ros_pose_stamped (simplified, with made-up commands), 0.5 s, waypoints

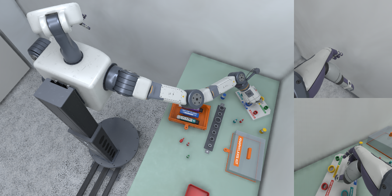R 471 -861 81, 46 -48 -75, -72 -69 0, 42, tips 15 7 124, 15 86 126, 7 43 74, -10 40 66, -21 39 60. L 484 306 234, 53 -52 -67, -70 -71 0, 96, tips 15 12 123, 21 -106 124, 4 -106 125, -13 -107 122, -28 -104 102. Base. Camera -302 -505 1171, 41 21 -89, 41 -91 -2
right_pose: {position: {x: 0.4706, y: -0.8611, z: 0.0811}, orientation: {x: 0.861, y: -0.366, z: 0.325, w: 0.139}}
right_gripper: {position: 0.0420}
right_thumb: {thumb_x: 0.0150, thumb_y: 0.0075, thumb_z: 0.1245}
right_index: {index_x: 0.0152, index_y: 0.0857, index_z: 0.1255}
right_middle: {middle_x: 0.0065, middle_y: 0.0432, middle_z: 0.0739}
right_ring: {ring_x: -0.0096, ring_y: 0.0402, ring_z: 0.0661}
right_little: {little_x: -0.0214, little_y: 0.0390, little_z: 0.0596}
left_pose: {position: {x: 0.4835, y: 0.3058, z: 0.2337}, orientation: {x: 0.845, y: -0.347, z: 0.376, w: 0.155}}
left_gripper: {position: 0.0960}
left_thumb: {thumb_x: 0.0149, thumb_y: 0.0121, thumb_z: 0.1230}
left_index: {index_x: 0.0211, index_y: -0.1057, index_z: 0.1242}
left_middle: {middle_x: 0.0039, middle_y: -0.1064, middle_z: 0.1252}
left_ring: {ring_x: -0.0127, ring_y: -0.1068, ring_z: 0.1219}
left_little: {little_x: -0.0281, little_y: -0.1045, little_z: 0.1022}
base: {forward: 0.0000, left: 0.0000, turn_left: 0.000}

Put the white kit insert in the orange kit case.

right_pose: {position: {x: 0.4717, y: -0.8622, z: 0.0724}, orientation: {x: 0.858, y: -0.368, z: 0.328, w: 0.143}}
right_thumb: {thumb_x: 0.0154, thumb_y: 0.0069, thumb_z: 0.1239}
right_index: {index_x: 0.0150, index_y: 0.0858, index_z: 0.1251}
right_middle: {middle_x: 0.0066, middle_y: 0.0432, middle_z: 0.0740}
right_ring: {ring_x: -0.0096, ring_y: 0.0403, ring_z: 0.0662}
right_little: {little_x: -0.0211, little_y: 0.0387, little_z: 0.0602}
left_pose: {position: {x: 0.4827, y: 0.3059, z: 0.2341}, orientation: {x: 0.845, y: -0.347, z: 0.377, w: 0.155}}
left_thumb: {thumb_x: 0.0150, thumb_y: 0.0115, thumb_z: 0.1232}
left_index: {index_x: 0.0212, index_y: -0.1057, index_z: 0.1245}
left_middle: {middle_x: 0.0038, middle_y: -0.1066, middle_z: 0.1252}
left_ring: {ring_x: -0.0127, ring_y: -0.1070, ring_z: 0.1218}
left_little: {little_x: -0.0282, little_y: -0.1045, little_z: 0.1028}
base: {forward: -0.0001, left: 0.0000, turn_left: 0.000}
